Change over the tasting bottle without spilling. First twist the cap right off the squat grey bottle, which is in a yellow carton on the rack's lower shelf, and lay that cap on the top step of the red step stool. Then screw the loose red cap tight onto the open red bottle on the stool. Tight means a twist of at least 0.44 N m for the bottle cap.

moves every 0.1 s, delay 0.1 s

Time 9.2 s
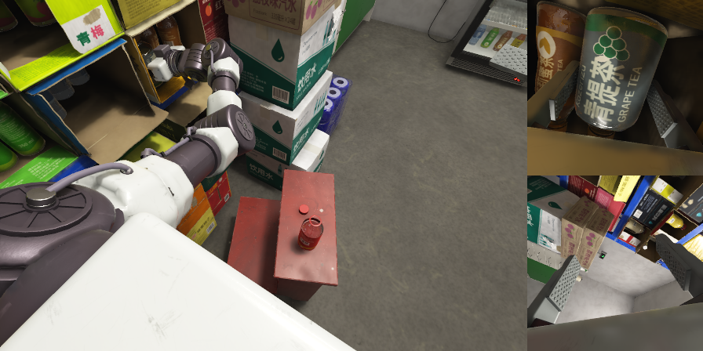C556 R560526316441507581442426465104e635562229 L408607428413526541457499410088e482589338

hold
hold
hold
hold
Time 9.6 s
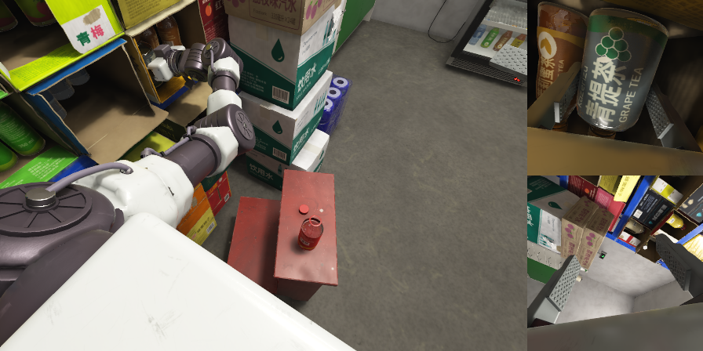C556 R560526316441507581442426465104e635562229 L408607428413526541457499410080e482589338

L499499498501500500492
hold
L500498498500500500500
L500496498500500500504
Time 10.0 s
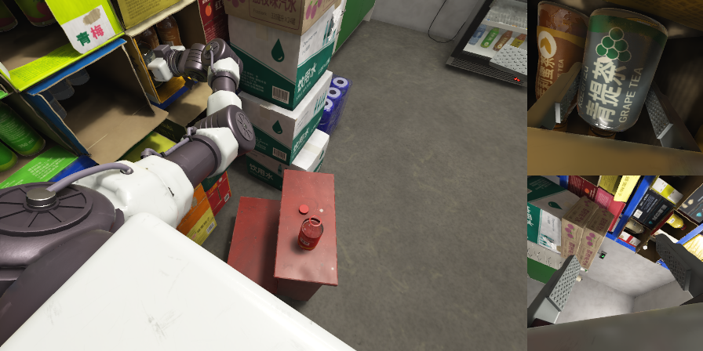C556 R560526316441507581442426465104e635562229 L408607428413526541457500410079e482589338

L500493498
L501490498
L502488498
hold
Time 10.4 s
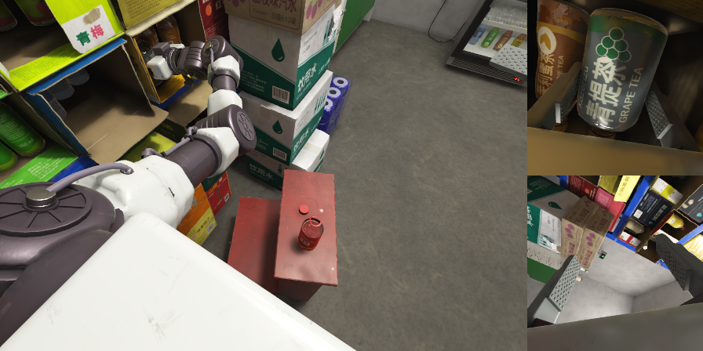C556 R560526316441508581442426465104e635562229 L408605427413527541457500410079e482589338

L502494498
hold
hold
hold
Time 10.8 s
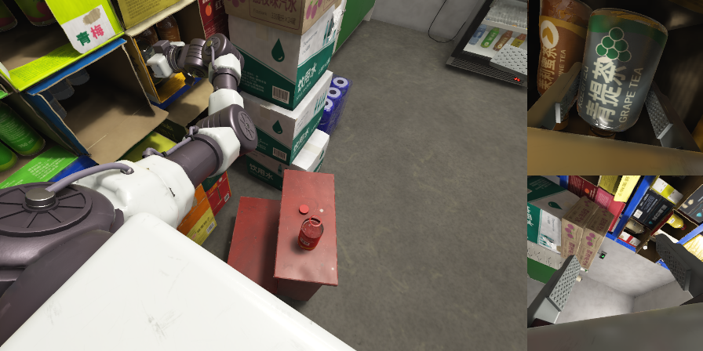C556 R560526316441508581442427465104e635562229 L409604427413526541457500410079e483589338

hold
hold
L501497497
hold
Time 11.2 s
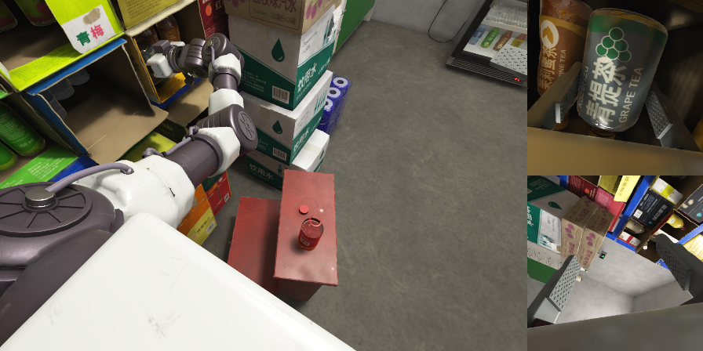C556 R560526316441508581442427465104e635562229 L409604427413526541457500410079e483589338

hold
hold
L506497495
L514497492
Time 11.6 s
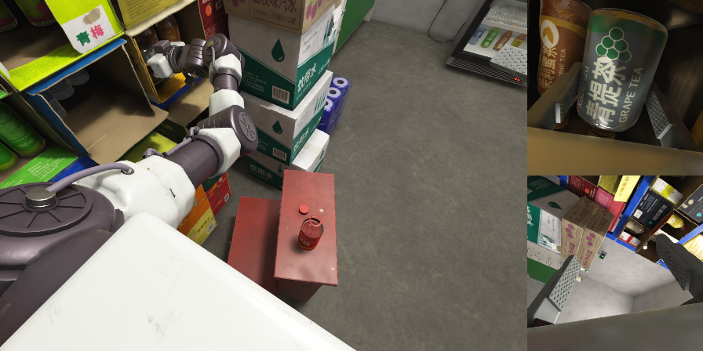C556 R560526316441508581442426465104e635562229 L409604427413526541457500410079e483589338

L523497487
L530496483
L539496479
R499499499 L545496477
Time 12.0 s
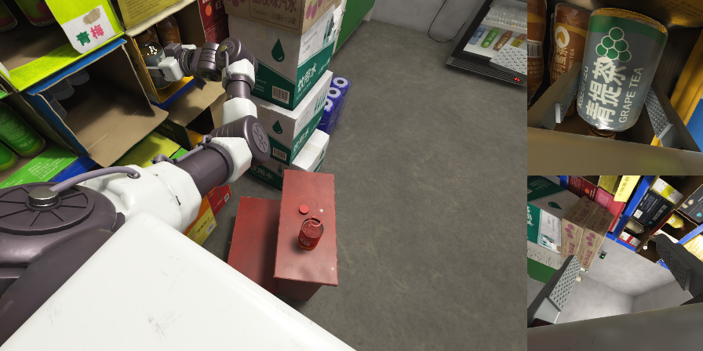C556 R560526316441508581442426465104e635562229 L420603422413526542457500410079e489592334

R496500501499498499500 L549497475500500501500
R492501505497495497496 L551498476500502501500
R488503508494493495500 L550501482500508501500
R484505510493492495495 L545505490501514501500
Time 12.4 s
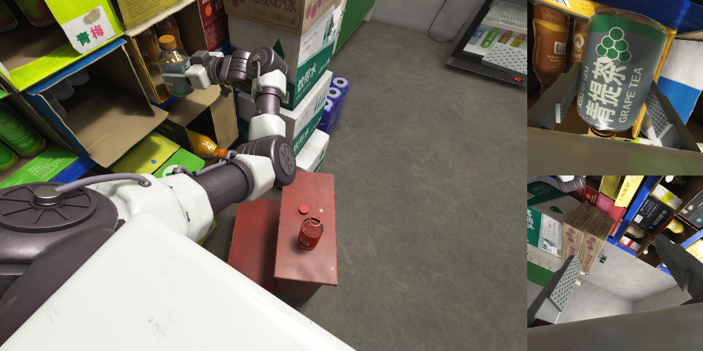C556 R558526318438511578442427464100e634561232 L439603413414526544455500411079e502595325

R480507511492492494500 L537508497501518500500
R478508511491491493497 L529508501500519500500
R477509510491491493500 L522507503500519501500
R477512510490492493497 L518507504501519501500e487526476
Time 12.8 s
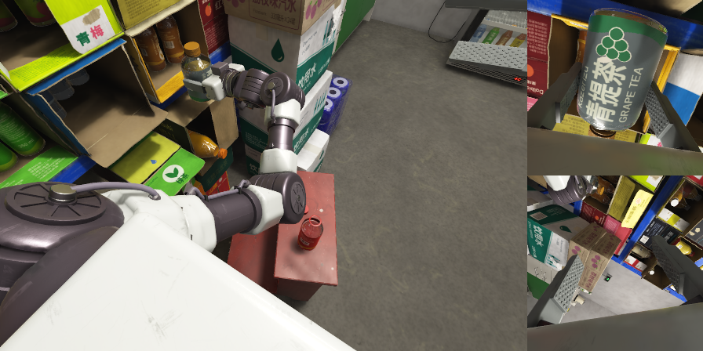C556 R550530323431525567440428465094e631554243 L454606413427526563434500425079e507604311

R477514509490493493500 L516508502501520500500e482527477
R477515508489493492497 L515508500500520500500
R477518508489494492500 L517509496500520501500
R478520508489495492497e484479524 L519509494501519501500
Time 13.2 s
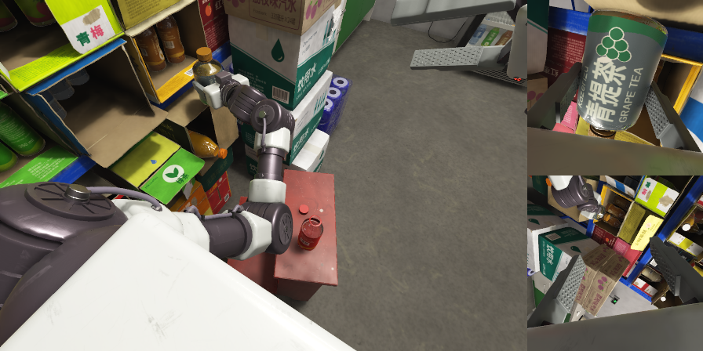C556 R541536327428542555436430469088e626546255 L461611414448526581416500446079e501615301

R479523508489496491500e486475518 L522510490501519500500e474524473
R481524509490496491496e485474518 L524510487501519500500e466524473
R483526508490496490500e482477519 L527510482500520501500e466522471
R485528508490496490497e482479518 L530510479500520501500
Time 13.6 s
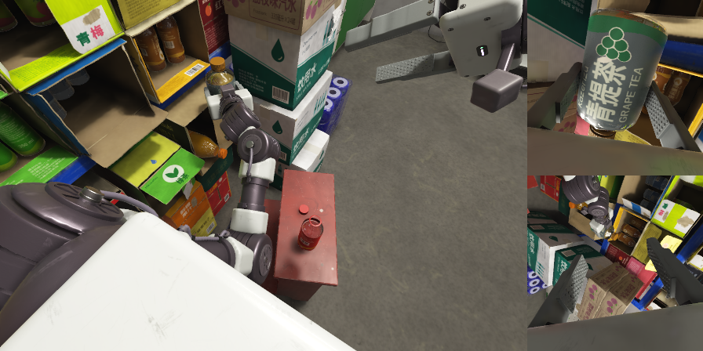C556 R533546331431558543429434475080e620536263 L471615410471526592404500470079e492625289

R488530508491497489500e480480518 L534508476501519500500
R492531507491498489497e480482517 L536507473501519500500
R496532506492498488500e480481515 L540506468501520500500
R499531504493499488497e481480512 L542505465501520500500
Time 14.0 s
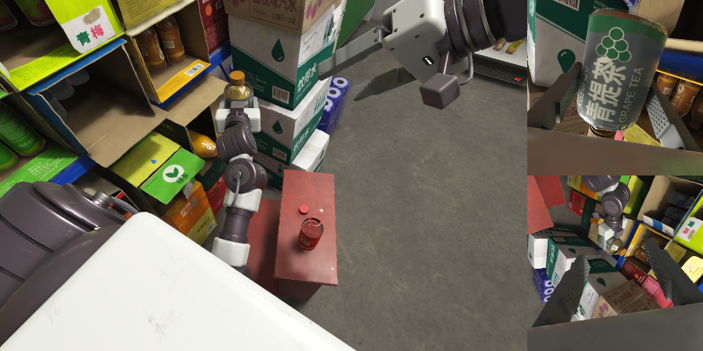C556 R528558335439573531421442480074e612528270 L485619400498526596400499498079e481631276

R503531503493499487500e480482512 L545505462501519500500
R505530501493499487500e479482512 L546504460501519499500
R508528501493499487497e479481510 L546503459501519499500
R510527499494499487495e479481509 L545503458500518500500
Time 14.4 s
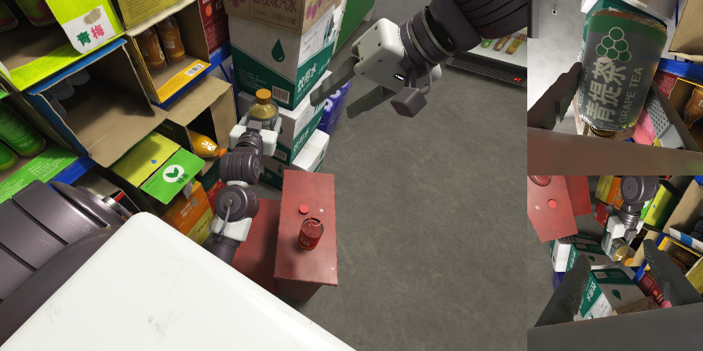C556 R530571336453585522412455484070e604520275 L503622385524526594403499525079e472634263

R512524498494500487500e479485509 L544502457500518500500
R513522496494500486500e478485509 L544501456501518499500
R514519494494500486500e477483507 L543502455501518499500
R515517493494500486496e477483506 L542501454501517499500
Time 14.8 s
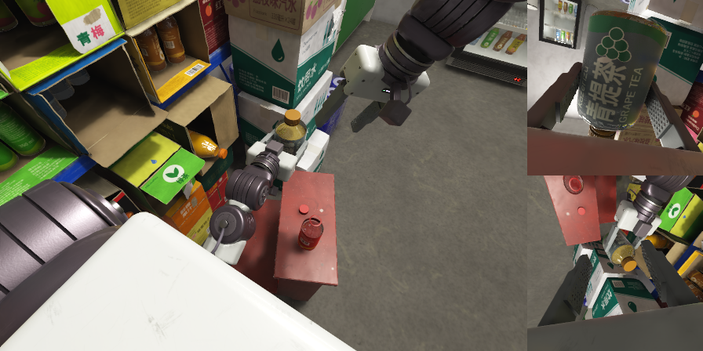C556 R534581336469594514405471486066e595513279 L522624368546527584412499548079e464634254

R516514492494501487500e477485506 L540499452501517500500
R516512492494501487500e476486506 L538497451501518500500
R515511492494501488500e475485505 L535496449500518499500
R514510492495501488500e475486504 L531493449500517499500
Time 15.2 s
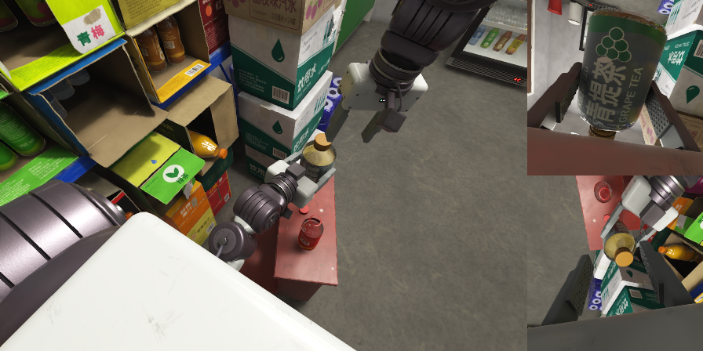C556 R541587334487599506401488489062e586507281 L538625348566527570427499568079e458633249

R511507493496500490500 L524493458501513499500
R509504494497500493497 L518494470501510499500
L510496484
R502501498
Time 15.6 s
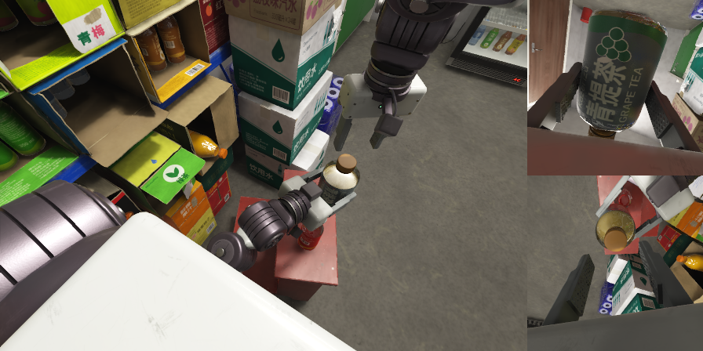C556 R545590332499600501401499490060e579503282 L547623334576527559439499579079e454633247

hold
hold
hold
hold
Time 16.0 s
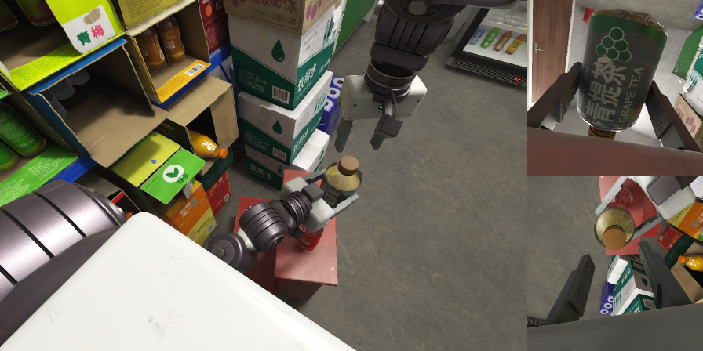C556 R545591332500600500401500490059e579503282 L548623333577526558440500580079e453632247

hold
hold
hold
R501499498 L500498500
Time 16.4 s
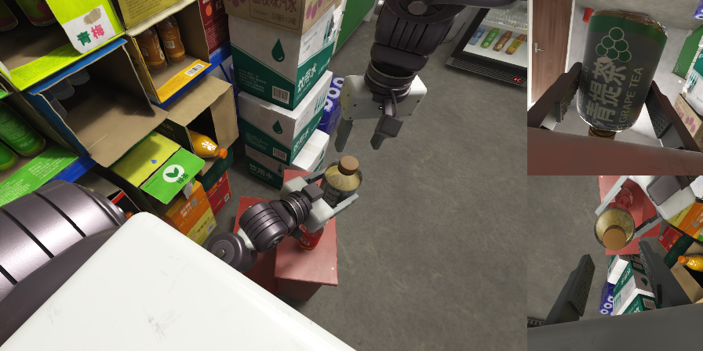C556 R545590332500600500401500490059e579503282 L548623333577526558440500580079e453633247

hold
hold
L500499499
hold
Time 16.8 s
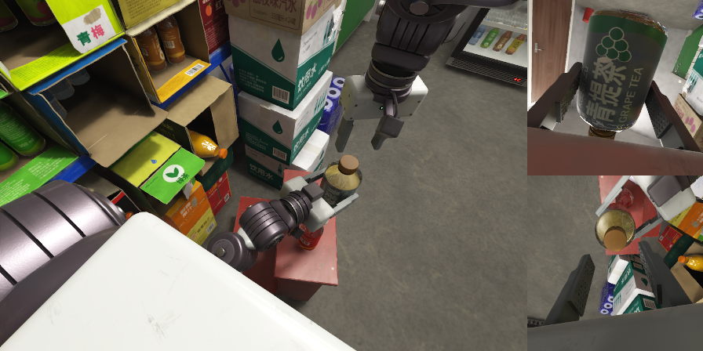C556 R546590331500600500401500490059e579503282 L548623333577526558440500580079e453633247

hold
R499513499500500499496
R499526500500500499492
R499532499
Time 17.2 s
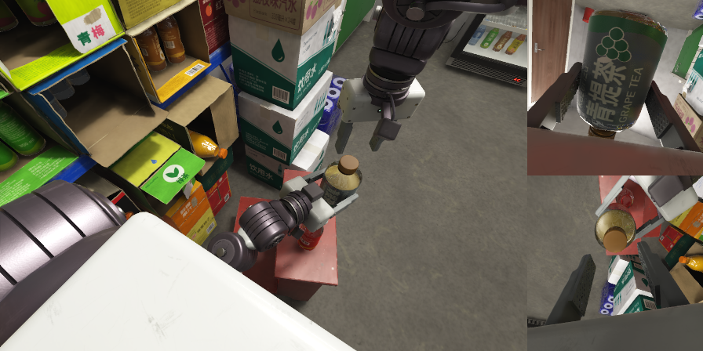C556 R545594332500600500401500490053e579504283 L548623333577526558440500580079e453633247

R500529500500500501497
R500524499
R500519498
R500511498
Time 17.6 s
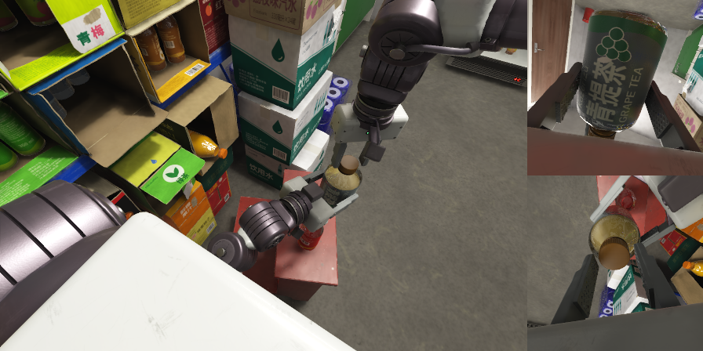C556 R545605332500600500401500490048e580512286 L548623333577526558440500580079e453633247

hold
hold
R500499499500500500460
R500499499500500500460
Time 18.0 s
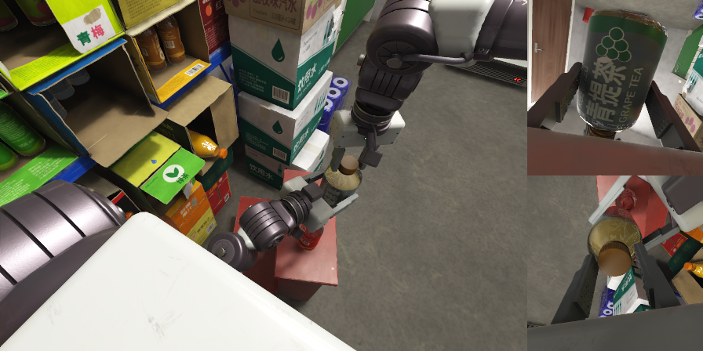C556 R545607332500600500401500490048e581514287 L548623333577526558440500580079e453633247

R500499499500500500460
R500499498500500500460
R500499498500500500490e497497500
R500499498500500500490
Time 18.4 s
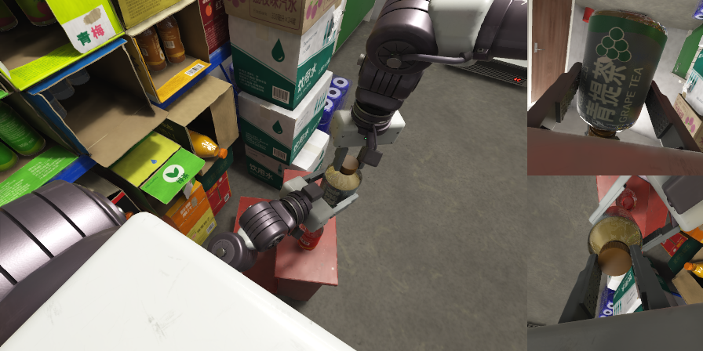C556 R546607332500600500401500490037e580514287 L548623333577526558440500580079e453633247

R500498499500500500490
hold
R500499499500497500500
R500499498500478500500
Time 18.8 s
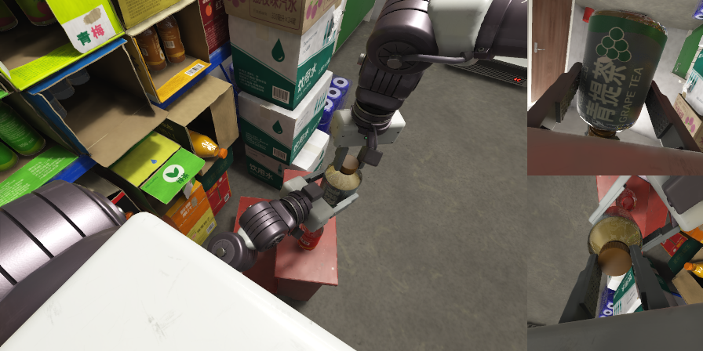C556 R546607332500600499401500489037e580513287 L548623333577526558440500580079e453633247

R500499498500457500500
R500498497500444499500 L501498497500502499500
R500498498500440499500e490485497
R500498499500440500500
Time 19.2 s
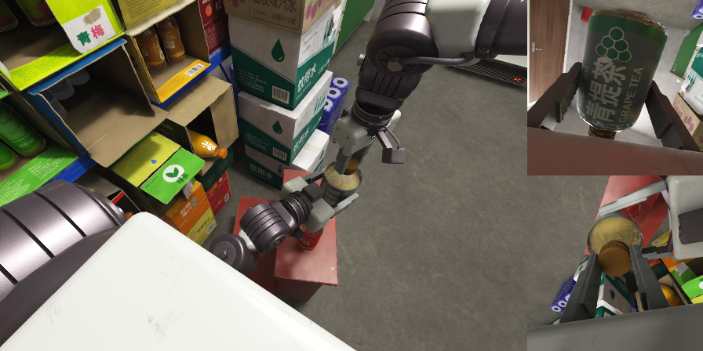C556 R545607332500600500422500438037e578511286 L548623333577526559439500580079e454632246

R500498499500442500500
R500499499501443500500e490488497
R500498499501443500500
R500498499500443500500
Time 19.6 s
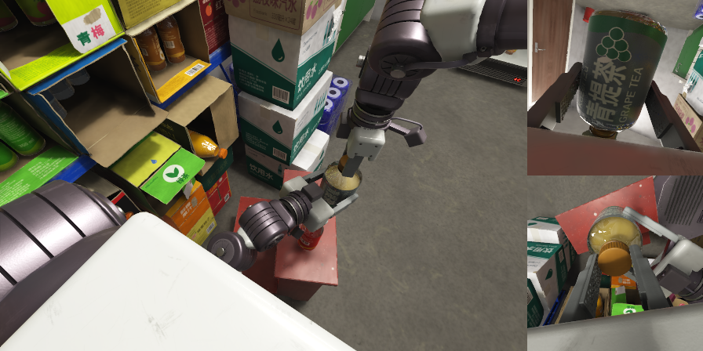C556 R545607332500600500491500400037e575505285 L548623333577526558440500580079e453633247

R500498499500443500500e495495499
R500499499501443500500e500499500
R500499499501443500500
R500499499500443500500e501501500
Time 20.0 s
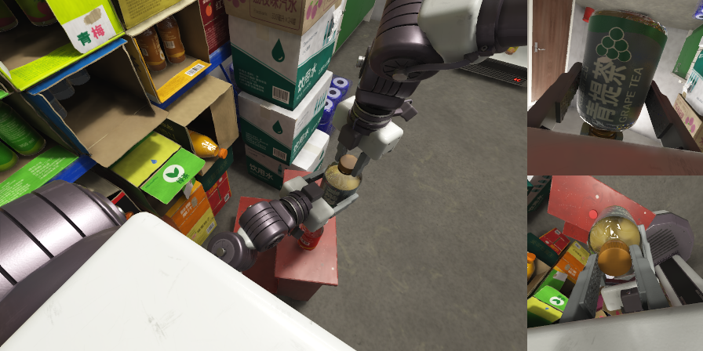C556 R545607332500600500564500423037e572502284 L548623333577526558440500580079e453633247

R500498499500442500500e502502500
R500498499500443500500e503502500
R500498499501443501500e502501500
R500499499500444501500
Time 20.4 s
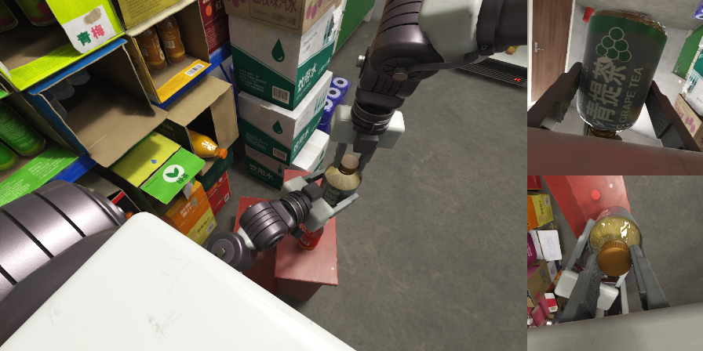C556 R546607332500600500600500493037e572502284 L548623333577526558440500580079e453633247

R500499499500443500500e500501501
R500498499501443500500
R500498499501443500500e502502501
R500499499500443500500e503504501
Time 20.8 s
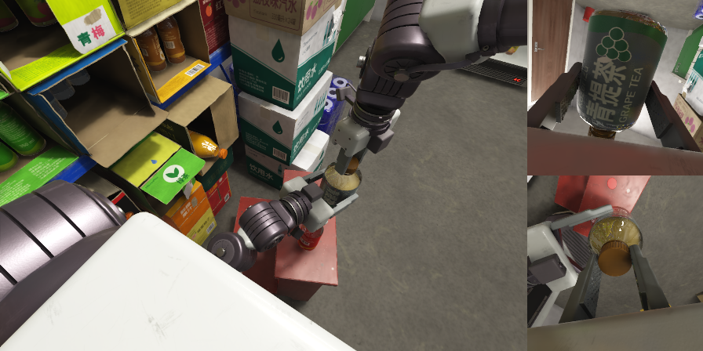C556 R546607332500600500581500559037e572502284 L548623333577526558440500580079e453633247

R500499499500443500500e501503501
R500499499500443500500e500501500
R500498499500443500500e500501500
R499498499500443500500
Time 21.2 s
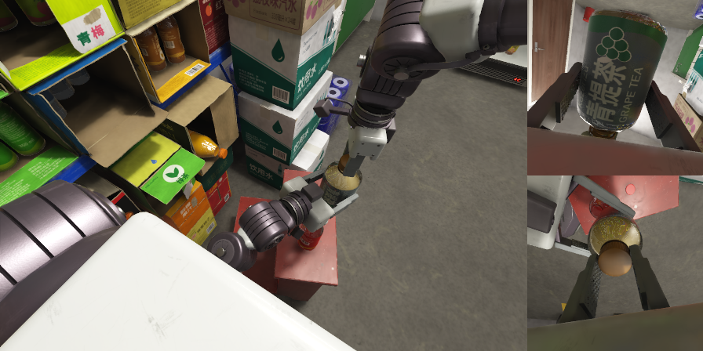C556 R546607332500600500506500600037e573502284 L548623333577526558440500580079e453633247

R500498499500446501516
R500499499500464500500
R500499499501485500500
hold
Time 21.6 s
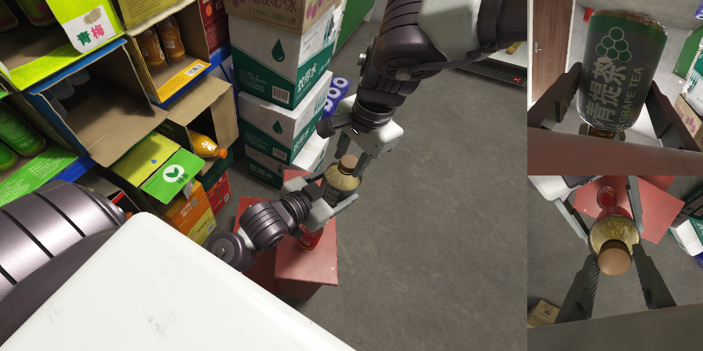C556 R546606332500600499447501585048e570500283 L548623333577526558440500580079e453633247

hold
hold
R500499498500504500500
R500499498500522500500
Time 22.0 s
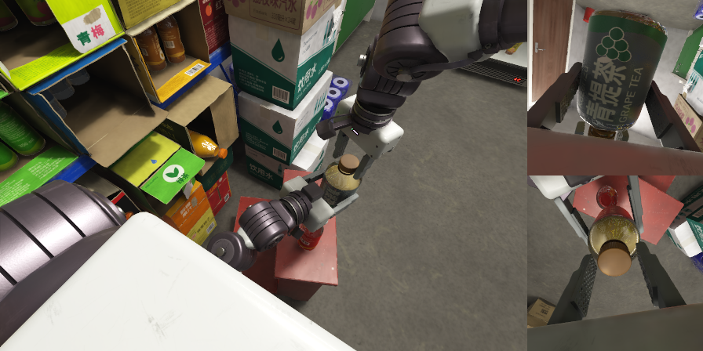C556 R545606332500600500447500585053e571500283 L548623333577526558440500580079e453633247

R500499499500542500500
R500499499500554500500
R500499499500556500500
R500500498500556500500
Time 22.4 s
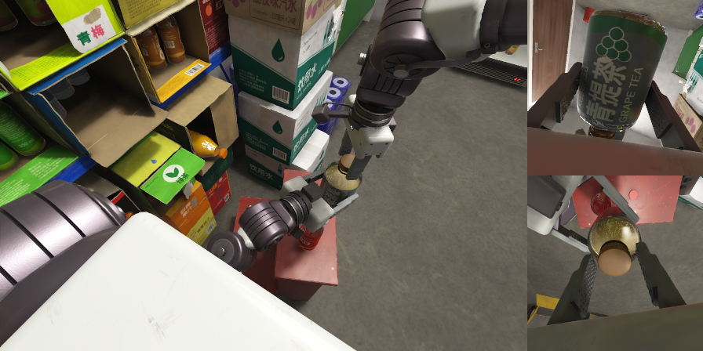C556 R545606332500600500493500600053e573503284 L548623333577526558440500580079e453633247

R500500499500557500500
R500499499500556500500
R500499499500556500500
R500499498500556499500
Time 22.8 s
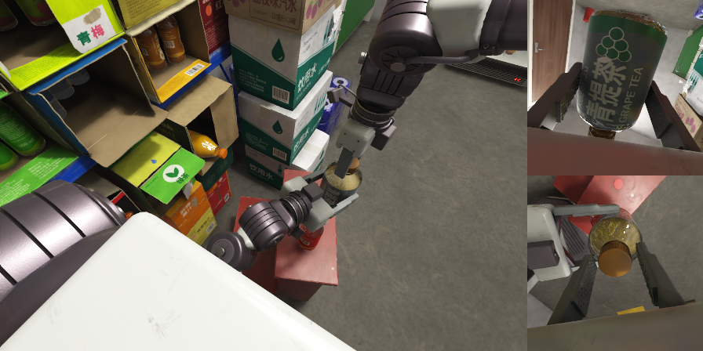C556 R545606332499600500572500569053e578508285 L548623333577526558440500580079e453633247

R500499498500556499500
R500499499500556500500
R500500499501556500500e504508502
R500500499500557500500e501503501
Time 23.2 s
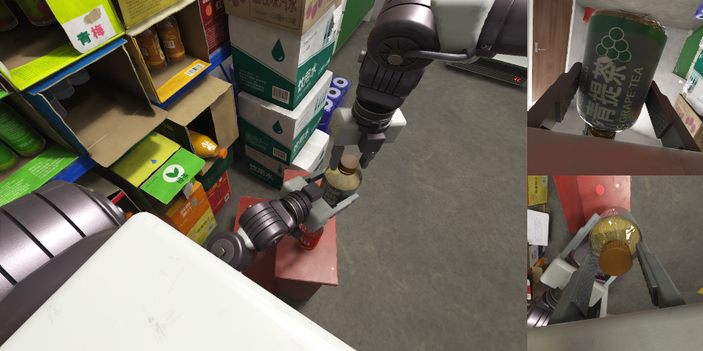C556 R545606332500600500600500498053e581513287 L548623333577526558440500580079e453633247

R500499498500556500500e498500501
R500499498500556500500e499501501
R500499498500556500500e499501501
R500499499500556500500e499501501
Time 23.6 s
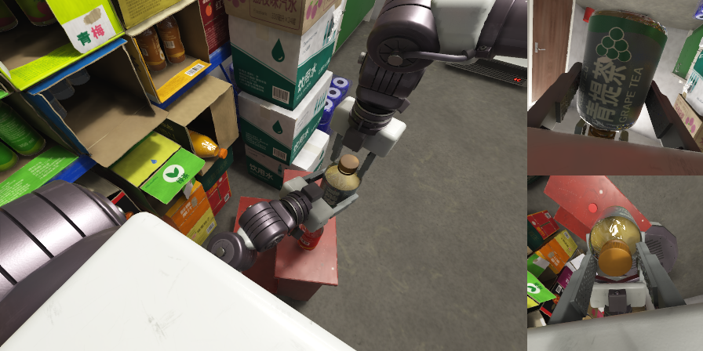C556 R546607332500600500569500427053e581514287 L548623333577526558440500580079e453633247

R500499499500556500500e498500501
R500499499500557500500e499501501
R500499499500557500500e498500501
R500499498500556500500
